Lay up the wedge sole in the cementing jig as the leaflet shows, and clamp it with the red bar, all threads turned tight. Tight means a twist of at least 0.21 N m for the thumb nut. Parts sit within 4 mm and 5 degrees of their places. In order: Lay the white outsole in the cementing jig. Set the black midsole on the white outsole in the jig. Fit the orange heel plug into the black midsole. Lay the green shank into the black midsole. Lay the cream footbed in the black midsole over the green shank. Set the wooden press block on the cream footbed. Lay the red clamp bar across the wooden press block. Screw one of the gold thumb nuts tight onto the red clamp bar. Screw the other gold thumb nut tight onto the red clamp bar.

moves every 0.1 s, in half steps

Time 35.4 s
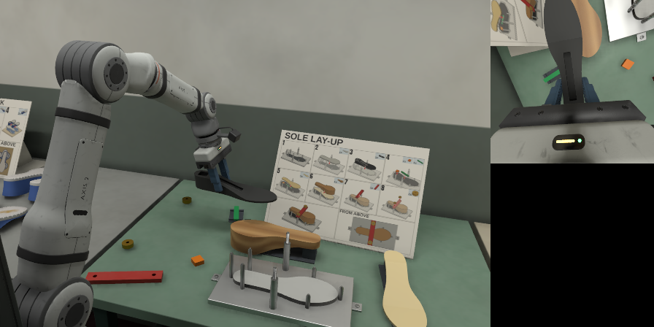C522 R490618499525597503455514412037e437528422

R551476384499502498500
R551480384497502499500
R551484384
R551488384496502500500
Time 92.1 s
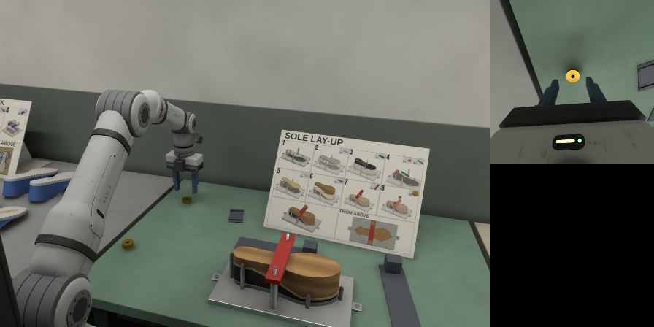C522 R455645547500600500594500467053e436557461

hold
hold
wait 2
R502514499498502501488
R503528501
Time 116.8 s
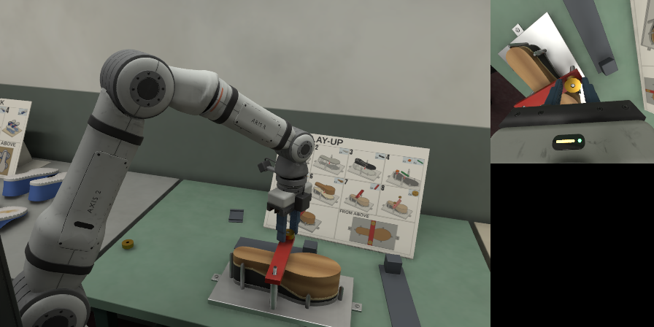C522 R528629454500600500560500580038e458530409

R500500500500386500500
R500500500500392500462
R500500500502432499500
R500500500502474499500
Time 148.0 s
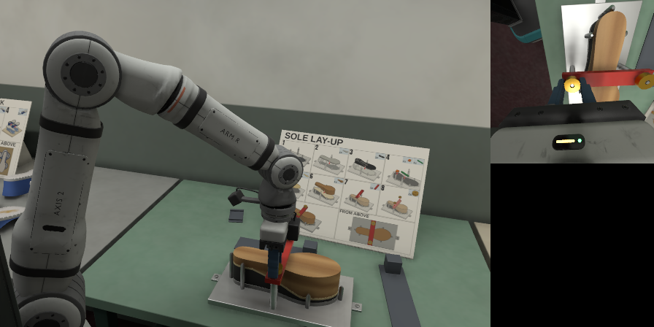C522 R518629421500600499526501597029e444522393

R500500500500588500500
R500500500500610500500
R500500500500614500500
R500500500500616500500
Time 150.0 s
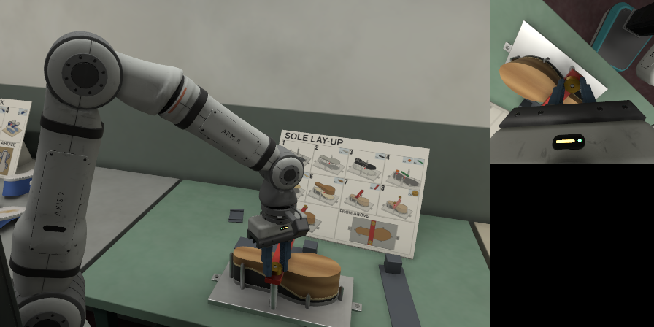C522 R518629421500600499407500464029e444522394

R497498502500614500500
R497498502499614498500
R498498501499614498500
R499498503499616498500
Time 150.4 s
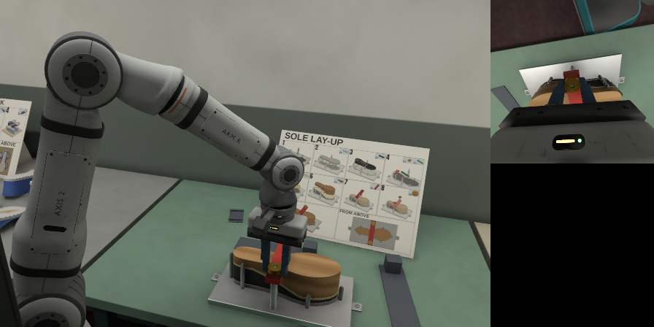C522 R518629421500600499410500544029e444522394

R499498503499608498500
R499498503499568498500
R499498503499526498500
hold
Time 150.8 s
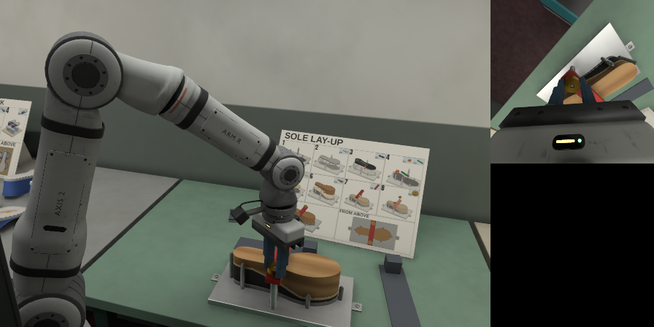C522 R518629421499600499444500583029e445522394

hold
R498498501499498498510
R498498501499490498509
R500498500499452498500
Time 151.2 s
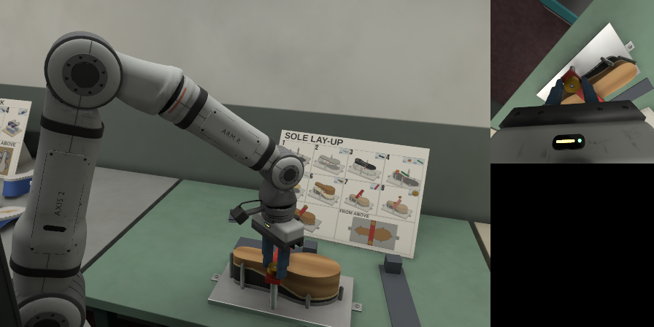C522 R518629421499600499443500582039e444522394

R500500500500410500500
R500500500500390500500
R500500500500386500500
R500500500498386501500
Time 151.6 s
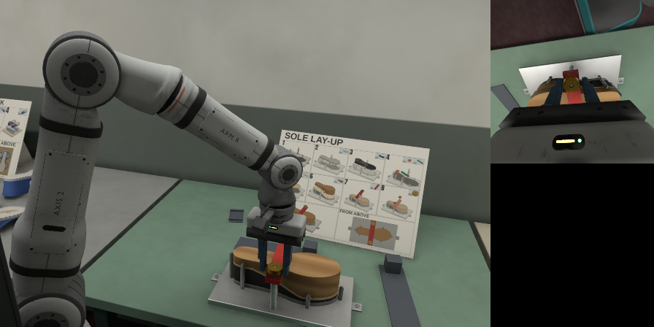C522 R518629421500600499403500523038e444522393

R500500500499386503500
R501500502501386502500
R502500499501386502500
R500500500500386500500
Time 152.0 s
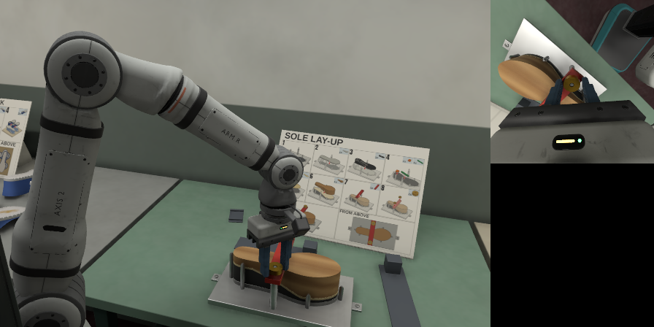C522 R518629421500600499418499443038e444522394

R500500500500386500500
R500498500498384501500
R500498500498384501500
R500500500501386502500
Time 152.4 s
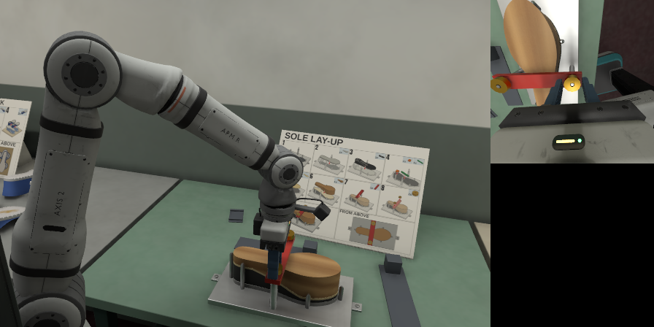C522 R518629421500600499488499401038e444522394

R500500500501386502500
R500500500498386501500
R500500500498386501500
R500500500500386500500
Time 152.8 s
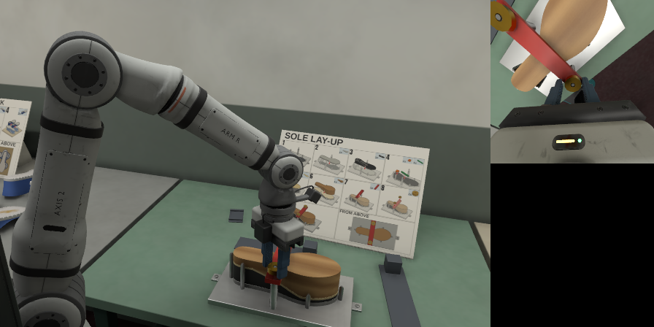C522 R518629421500600499565499424038e444522394

R500500500500386500500
R500500500500386500500
R500500500499386503500
R500500500499386503500
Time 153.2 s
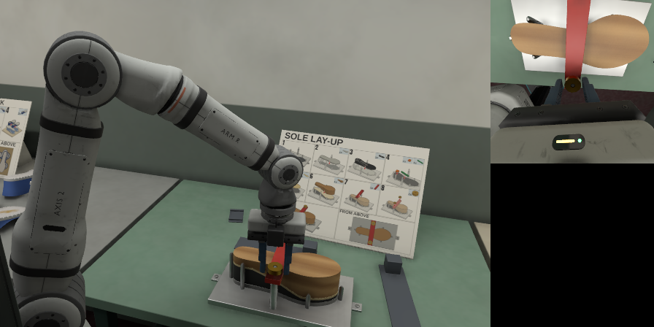C522 R518629421500600499600500497038e444522394

R500500500500384500500
R500498500500384500500
R500498500500386500500
R500500500500386500500
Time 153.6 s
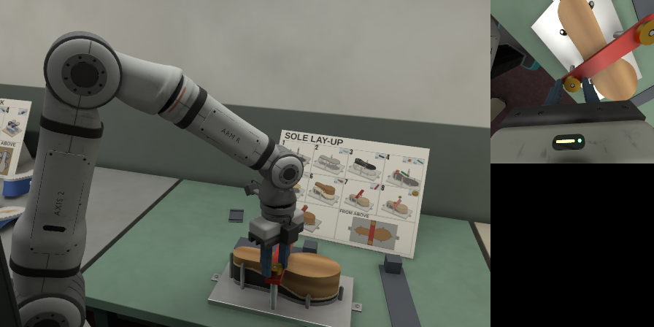C522 R518629421500600499569501573038e444522394

R500500500500394500462
R500500500500432500500
R500500500500474500500
hold
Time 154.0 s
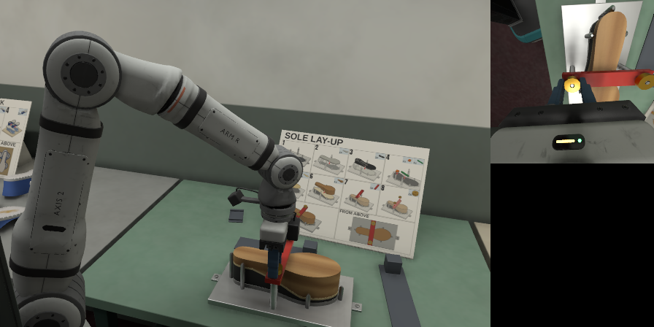C522 R518629421500600499524501597029e444522394

hold
hold
R500500500500508500500
R500500500500548500500
R500500500500590500500
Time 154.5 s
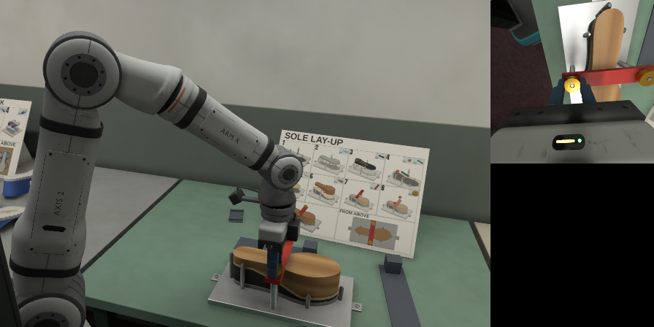C522 R518629421500600499537501593029e444522394

R500500500500610500500
R500500500500612500500
R499500498500614500500
R499500498499616498500
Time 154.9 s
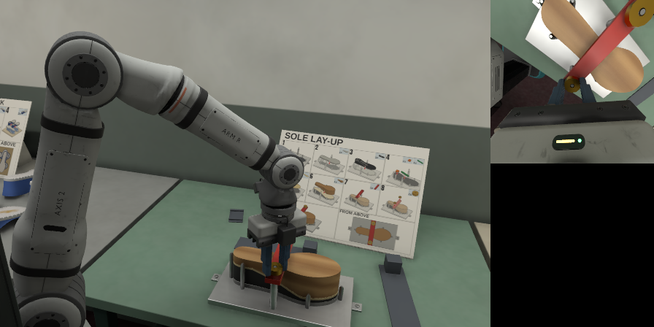C522 R518629421499600499593501537029e444522394

R499500498499614498500
R499500498499614498500
R499500498501614497500
R497500499501616497500
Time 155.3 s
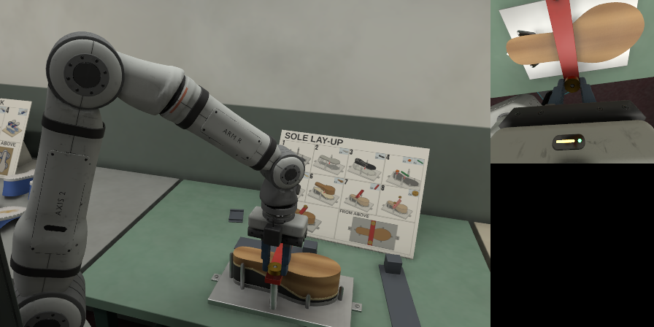C522 R519629421499600499590500456029e445522394

R497500499499616498500
R497500499499614498500
R497500499499614498500
R496500500499614498500
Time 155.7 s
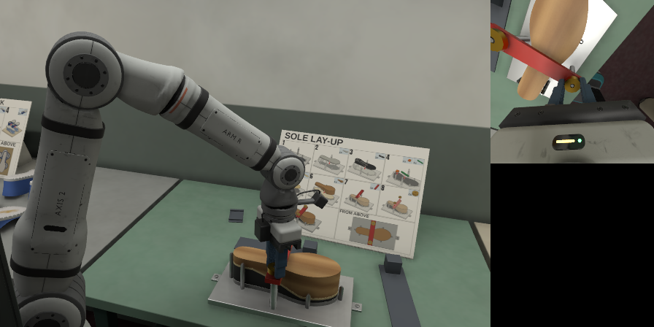C522 R519629421499600500527500404029e445522394

R496500500499614498500
R496498500499614498500
R496498500499616498500
R496498500500616500500
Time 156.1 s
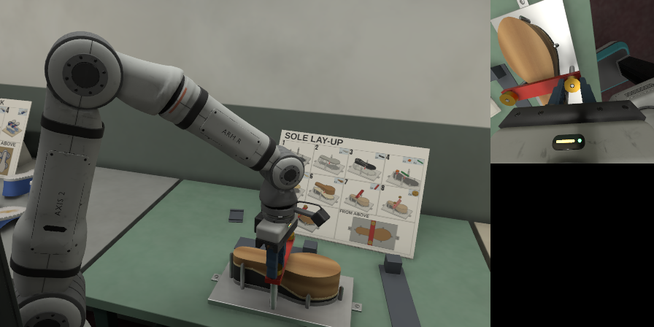C522 R519629421500600499446499416029e444522394

R497498502500614500500
R497498502500614500500
R497498502499614498500
R497498502499614498500
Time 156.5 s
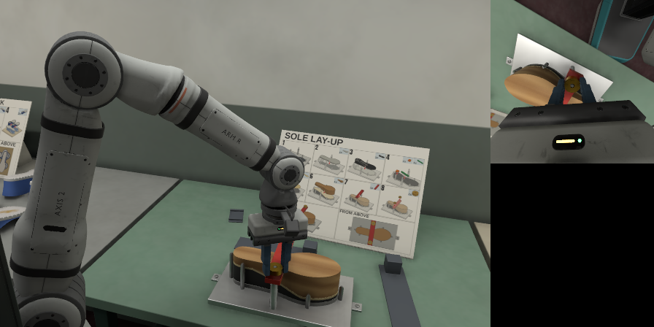C522 R518629421500600499401500484029e444522394

R498498504499614498500
R498498504501616497500
R499498503501616497500
R499498503501606497500
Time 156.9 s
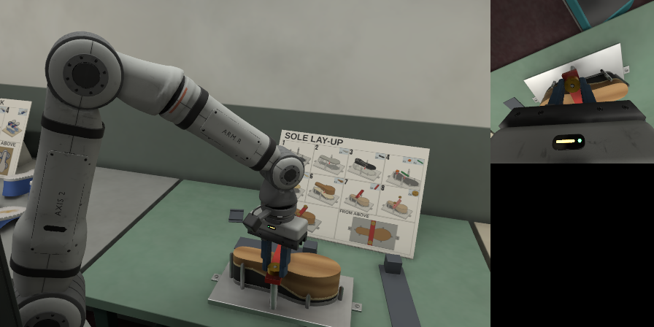C522 R518629421499600499422500563029e445522394

R499498503501568497500
hold
hold
R499498503499500498500
hold
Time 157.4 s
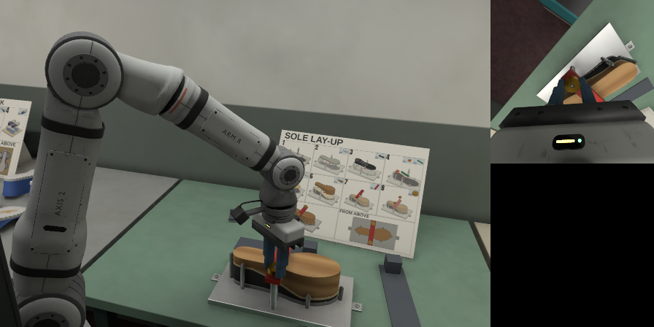C522 R518629421499600499445500583029e445522394

hold
R499498503499498498510
R499498503499492498509
R501498502499456498500
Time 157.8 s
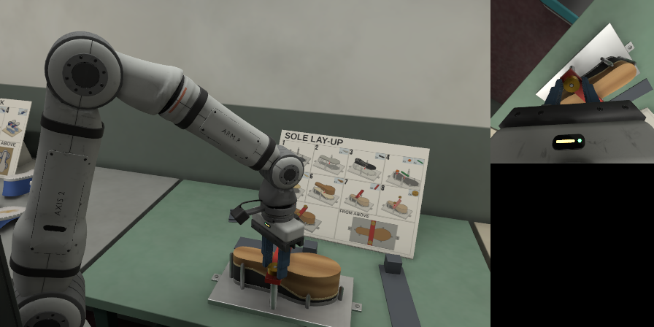C522 R518629421499600499440501580038e444522394

R500500500500416500500
R500500500500396500500
R500500500500392500500
R500500500500392500500
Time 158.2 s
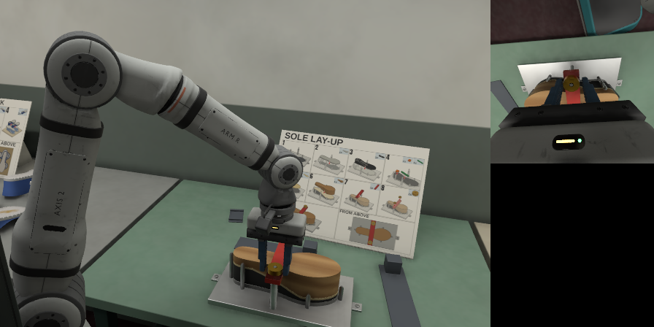C522 R518629421500600499402500518038e444522394

R499500498501392502500
R500498500499394503500
R502498499498394501500
R500500500500392500500
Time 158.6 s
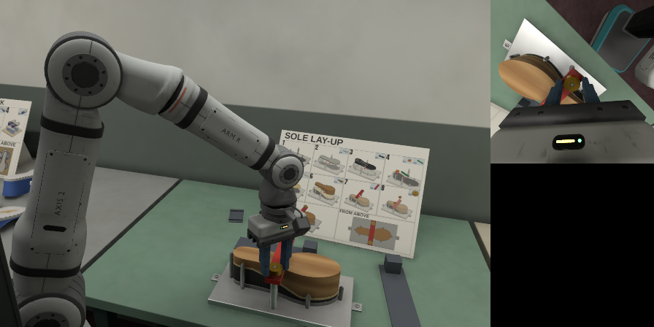C522 R518629421500600499418499443038e444522394

R500500500500392500500
R500500500500394500500
R500500500499394503500
R500500500499392503500
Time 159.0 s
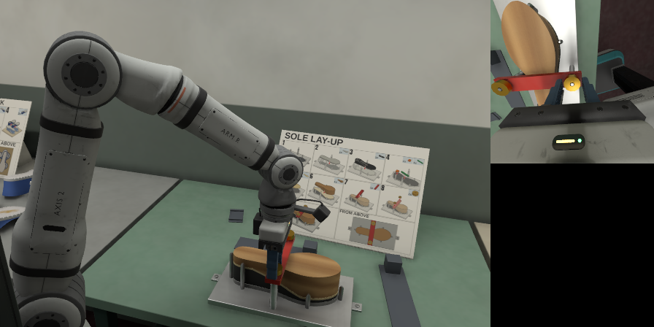C522 R518629421500600499482499402038e444522394

R500500500500392500500
R500500500500392500500
R500498500500394500500
R500500500498394501500
